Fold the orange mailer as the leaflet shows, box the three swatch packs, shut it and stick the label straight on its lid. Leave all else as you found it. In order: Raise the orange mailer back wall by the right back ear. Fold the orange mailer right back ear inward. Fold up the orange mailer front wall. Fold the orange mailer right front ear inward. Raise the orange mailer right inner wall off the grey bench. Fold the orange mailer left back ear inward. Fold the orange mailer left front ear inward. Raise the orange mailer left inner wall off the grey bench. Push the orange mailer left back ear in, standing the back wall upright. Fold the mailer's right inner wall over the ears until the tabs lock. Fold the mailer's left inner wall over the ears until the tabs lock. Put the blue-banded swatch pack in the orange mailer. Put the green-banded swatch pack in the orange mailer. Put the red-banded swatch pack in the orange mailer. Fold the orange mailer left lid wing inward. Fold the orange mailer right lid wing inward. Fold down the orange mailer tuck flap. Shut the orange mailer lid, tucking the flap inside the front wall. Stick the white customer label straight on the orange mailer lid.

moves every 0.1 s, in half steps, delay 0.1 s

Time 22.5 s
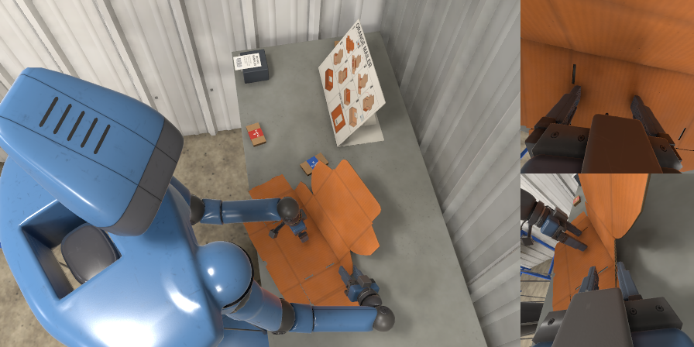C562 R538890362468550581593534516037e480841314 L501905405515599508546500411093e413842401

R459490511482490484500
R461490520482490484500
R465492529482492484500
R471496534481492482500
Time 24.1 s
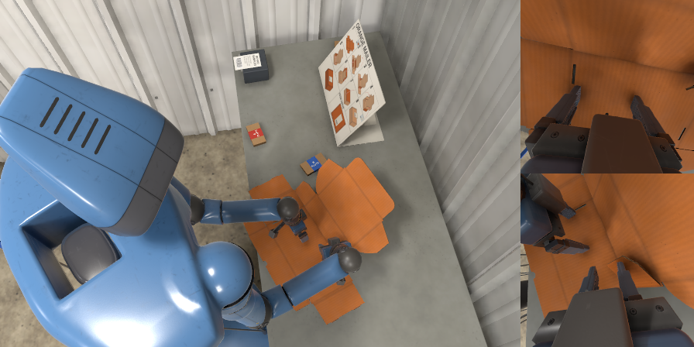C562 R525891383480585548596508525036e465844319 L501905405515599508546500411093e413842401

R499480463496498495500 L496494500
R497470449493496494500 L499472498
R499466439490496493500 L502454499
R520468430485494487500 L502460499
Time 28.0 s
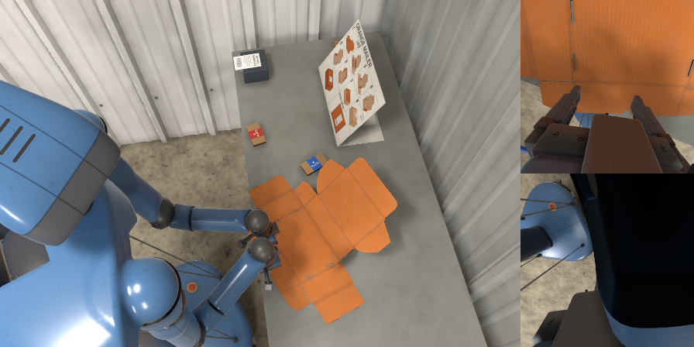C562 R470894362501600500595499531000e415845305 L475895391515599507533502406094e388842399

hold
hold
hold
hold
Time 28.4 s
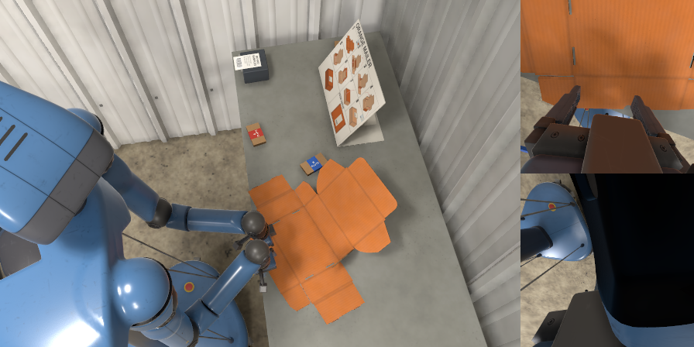C562 R468894361501600500596499529000e412845305 L473896390515599507532502405094e386842399

hold
hold
hold
hold
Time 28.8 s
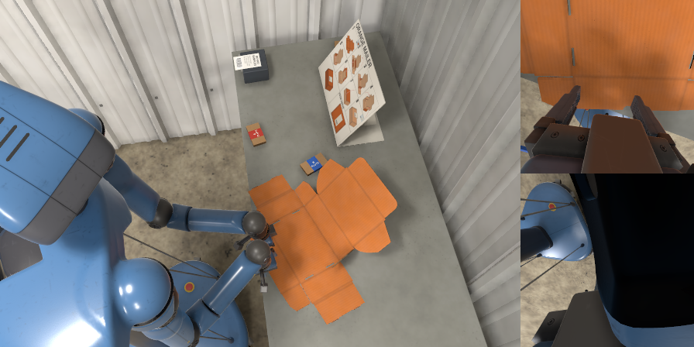C562 R468894361501600500596499529000e412845305 L473896390515599507532502405094e387842399

hold
R502514499 L521500504500498500500
R501526497500498500500 L543500509500494500500
R501528497 L570502515500490500500
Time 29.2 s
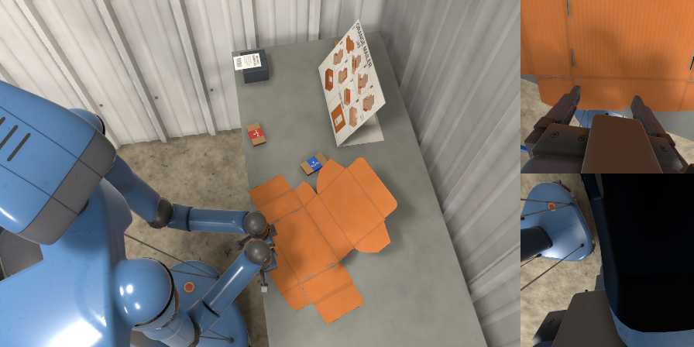C562 R469896361500600500596500529000e412845305 L475896390514599507532502405094e388842399

R503524497 L589502518500488500500
R504514498 L596504519500488500500
R502504499 L589506520500488500500
L577508516500490500500
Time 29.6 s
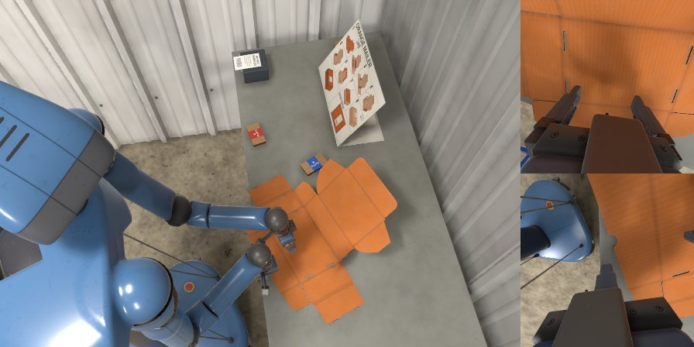C562 R469900360500600500595500530000e412844304 L491896393514599508539502408094e406835398

L562510512500492500500
L541516508499494498500
L522524506
L510528502
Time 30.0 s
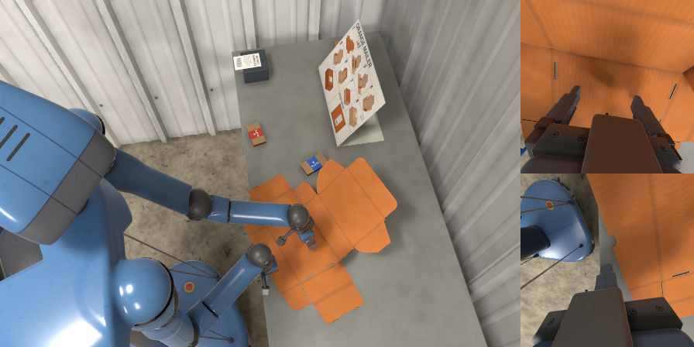C562 R469901360500600500595500530000e412844304 L507900396512599509546502411094e422825398

L504526500
L497526499
L495522498
L493522499503498501500
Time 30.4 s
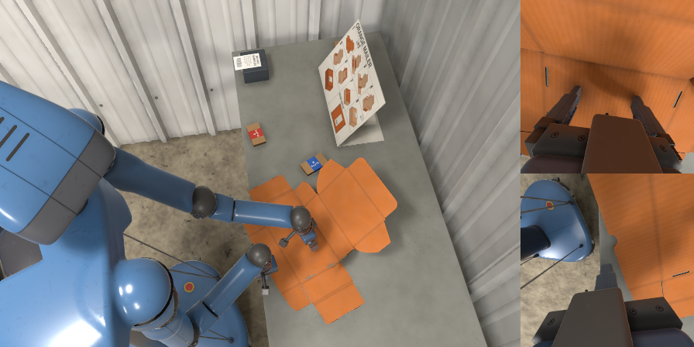C562 R469900360500600500595500530000e412844304 L509904397513599508546501411093e425822398

hold
hold
L494522501
hold
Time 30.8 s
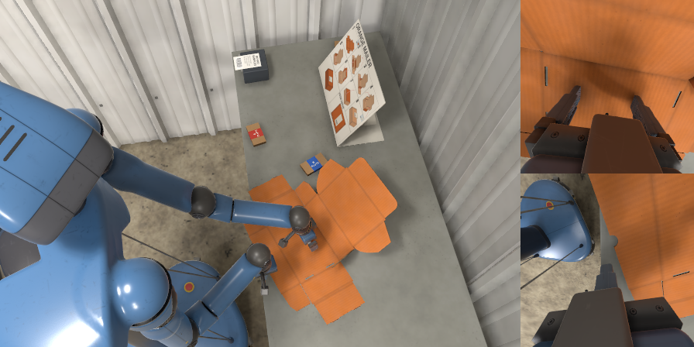C562 R469900361501600500595499530000e412844304 L509905397514599508546500411093e425822398

L494522501503500503500
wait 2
R504502500
R507502501
hold
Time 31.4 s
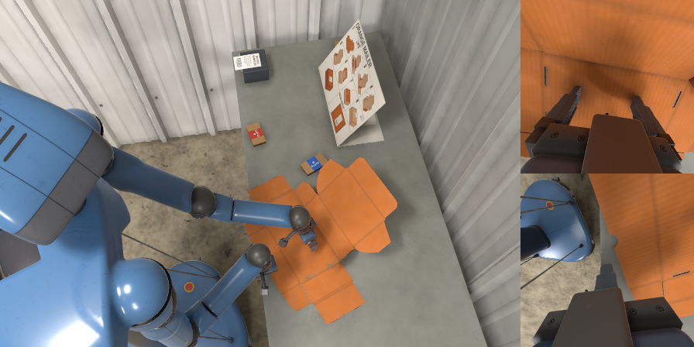C562 R469900360501600500595499530000e412844304 L509905397514599508546500411093e425822398

hold
hold
R507514501499500503500
R512528503
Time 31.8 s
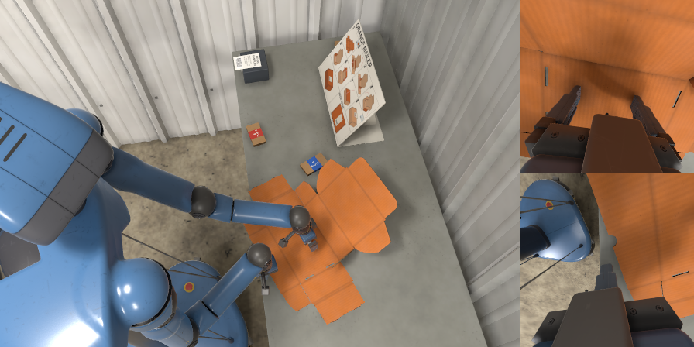C562 R469900361501600500595499530000e412844305 L509905397514599508546500411093e425822398

R511528504
R510522502 L493522499
R516512506 L489522496
R522504510 L484522494
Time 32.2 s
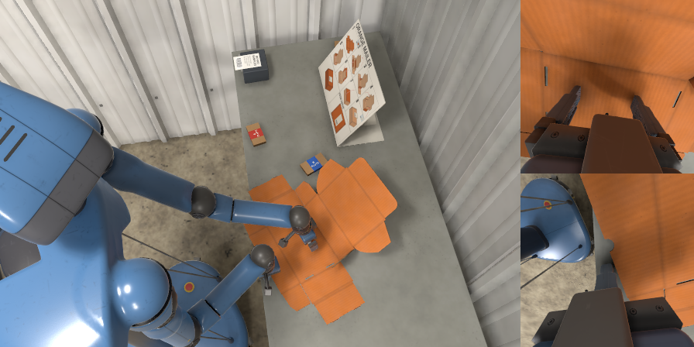C562 R471906361499600499595501530000e414845306 L509905397514599508546500411093e425822398

R519502509 L483522492
R514500507504500498500 L484522494
R514496507513500501500
R514494507524500505500
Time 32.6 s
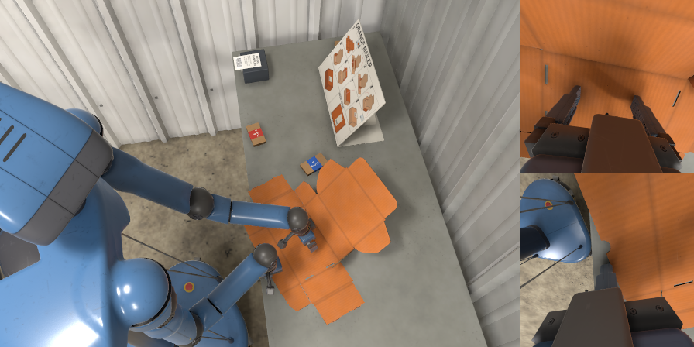C562 R472906362498600500595502531000e415845308 L508904396516598508547500412094e423823398

R514492507531502506500
R512492508534500507500
R514490507531490506500
R514490507526480504500
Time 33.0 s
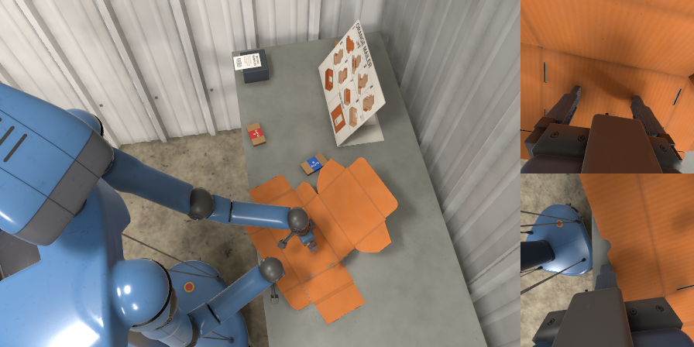C562 R472905362490597522594502533000e412845305 L508905396515598508547500412093e423824398

R513492505515472500500
R512492503509468492500
R512492503509474481500
R512492503512484473500
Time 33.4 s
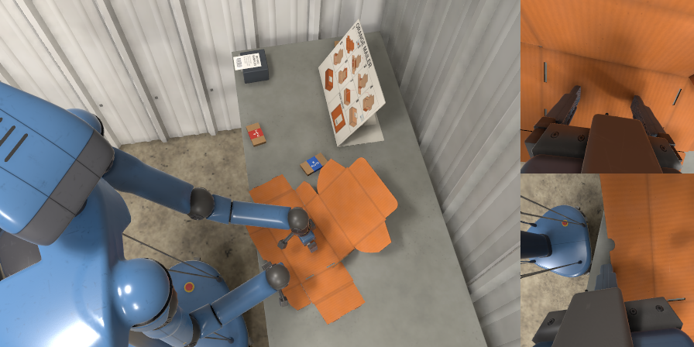C562 R473903362486595529585497552000e413845306 L508905396515599508547500412093e423823398

R514488507514494468500
R517482508514504468500
R522476510513510466500 L490522502
R525474511509512466500 L492522501
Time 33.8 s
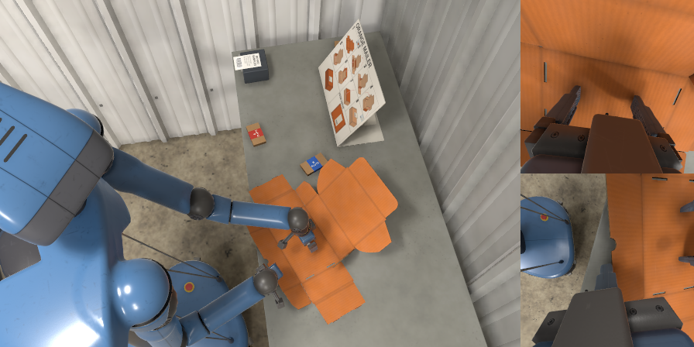C562 R474901362503593536581477554000e404844301 L508905396515598508547500412094e424823398

R524478509504512470500
R523482507500512476500
R522486506497510479500 L490522502
R524486505498510481500
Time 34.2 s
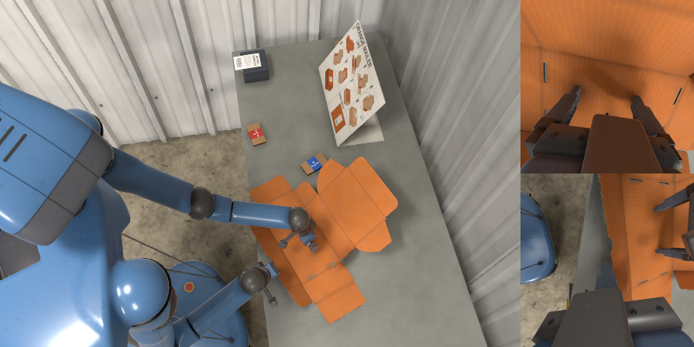C562 R477897364525589538579458545000e398842295 L508905396515599508547500412094e424823398

R532484503491514480500
R540480502485516480500
R550478500487514486500
R560482498492508491500
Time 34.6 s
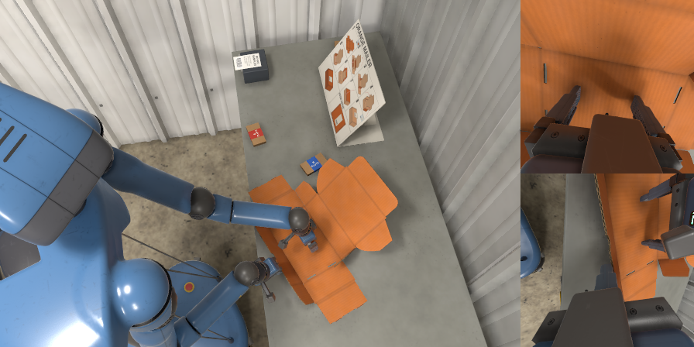C562 R483893364542587528576450541000e400842294 L508905396515599508547500412094e424823398

R566488495496504495500
R567496499
R567506503
R564516507
